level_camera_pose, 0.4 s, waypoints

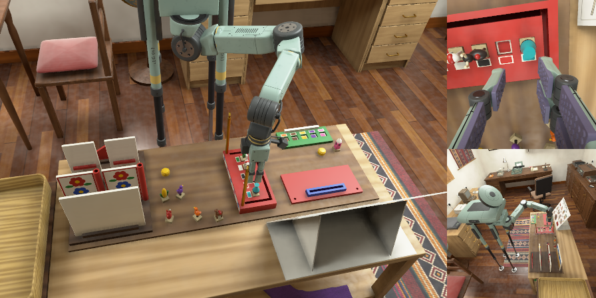R 132 904 740, -1 100 -1, 9 -1 -100, 34. Base. Camera 1782, 3 74 68, 100 -5 0
R533726435499600499509499400034 B500500500

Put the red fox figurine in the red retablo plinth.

R508722435499600500446499416034
